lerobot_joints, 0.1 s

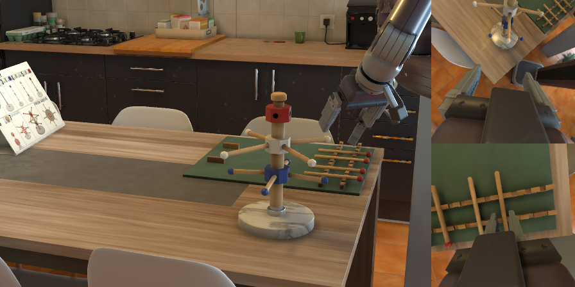R joints 107 76 8 100 -64 -27 -10, 40 -557 817, 35 -24 -91, -57 -82 0, 26. L joints 19 18 45 79 -135 -58 45, 452 179 1099, 5 -62 -79, -100 -8 0, 94. Torso joints 851. Base. Camera 1072 1366 1445, -26 -92 -29, -96 27 -1
{"right_j1.pos": 107.3, "right_j2.pos": 76.4, "right_j3.pos": 8.1, "right_j4.pos": 100.0, "right_j5.pos": -64.0, "right_j6.pos": -26.8, "right_j7.pos": -9.7, "right_grip.pos": 27, "left_j1.pos": 18.7, "left_j2.pos": 18.1, "left_j3.pos": 45.1, "left_j4.pos": 78.6, "left_j5.pos": -135.0, "left_j6.pos": -58.2, "left_j7.pos": 44.7, "left_grip.pos": 100, "t1.pos": 851.3, "forward.pos": 0.0, "left.pos": 0.0, "turn_left.pos": 0.0}

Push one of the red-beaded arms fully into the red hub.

{"right_j1.pos": 105.4, "right_j2.pos": 80.1, "right_j3.pos": 7.8, "right_j4.pos": 96.2, "right_j5.pos": -63.1, "right_j6.pos": -26.7, "right_j7.pos": -8.6, "right_grip.pos": 27, "left_j1.pos": 18.6, "left_j2.pos": 18.1, "left_j3.pos": 45.0, "left_j4.pos": 78.6, "left_j5.pos": -135.0, "left_j6.pos": -58.3, "left_j7.pos": 44.8, "left_grip.pos": 100, "t1.pos": 851.2, "forward.pos": 0.0, "left.pos": 0.0, "turn_left.pos": 0.0}
